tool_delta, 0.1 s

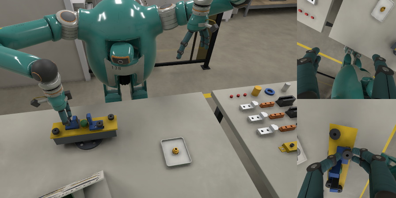R -310 581 469, 0 100 1, -40 -1 92, 25, tips 0 -21 144, 12 21 146, -12 21 146. L 188 396 689, 0 100 -1, -81 -1 -59, 126, tips 0 75 145, 12 -74 147, -12 -74 147. Base. Camera 1548, 1 70 71, 100 -2 0

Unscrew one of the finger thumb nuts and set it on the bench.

R501500500500500546505t500497501i500503501m500503501 L500500500
